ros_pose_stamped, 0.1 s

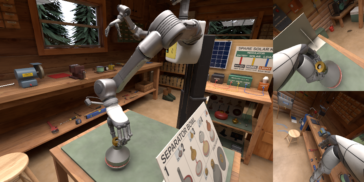R 564 -300 570, 1 0 -100, 100 0 1, 104, tips 9 -10 133, 25 112 135, 7 113 135, -11 113 131. L 534 578 127, 0 0 -100, 59 -81 0, 35, tips 14 -24 134, 25 -75 135, 7 -75 135, -11 -74 131. Base. Camera 521 1078 525, -12 -94 -33, -99 12 2
right_pose: {position: {x: 0.5642, y: -0.2996, z: 0.5695}, orientation: {x: 0.707, y: 0.707, z: 0.001, w: 0.003}}
right_gripper: {position: 0.1037}
right_thumb: {thumb_x: 0.0088, thumb_y: -0.0100, thumb_z: 0.1331}
right_index: {index_x: 0.0249, index_y: 0.1122, index_z: 0.1349}
right_middle: {middle_x: 0.0065, middle_y: 0.1127, middle_z: 0.1353}
right_ring: {ring_x: -0.0114, ring_y: 0.1131, ring_z: 0.1313}
left_pose: {position: {x: 0.5341, y: 0.5775, z: 0.1270}, orientation: {x: -0.951, y: -0.308, z: 0.000, w: 0.001}}
left_gripper: {position: 0.0351}
left_thumb: {thumb_x: 0.0142, thumb_y: -0.0238, thumb_z: 0.1336}
left_index: {index_x: 0.0248, index_y: -0.0752, index_z: 0.1353}
left_middle: {middle_x: 0.0065, middle_y: -0.0749, middle_z: 0.1349}
left_ring: {ring_x: -0.0108, ring_y: -0.0740, ring_z: 0.1309}
base: {forward: 0.0000, left: 0.0000, turn_left: 0.000}

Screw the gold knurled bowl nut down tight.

right_pose: {position: {x: 0.5644, y: -0.2998, z: 0.5694}, orientation: {x: 0.707, y: 0.707, z: 0.001, w: 0.002}}
left_pose: {position: {x: 0.5344, y: 0.5770, z: 0.1263}, orientation: {x: -0.952, y: -0.307, z: 0.001, w: 0.001}}
left_gripper: {position: 0.0176}
left_thumb: {thumb_x: 0.0162, thumb_y: -0.0538, thumb_z: 0.1246}
left_index: {index_x: 0.0228, index_y: -0.0592, index_z: 0.1303}
left_middle: {middle_x: 0.0065, middle_y: -0.0669, middle_z: 0.1319}
left_ring: {ring_x: -0.0108, ring_y: -0.0717, ring_z: 0.1309}
